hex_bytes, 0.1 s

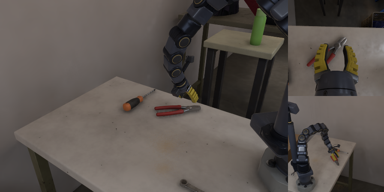R 151 461 793, 38 83 41, 76 -2 -65, 40. Camera 526, -1 50 87, 100 1 0

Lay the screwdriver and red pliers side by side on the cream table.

7F27E17D377D7E78AB2DC
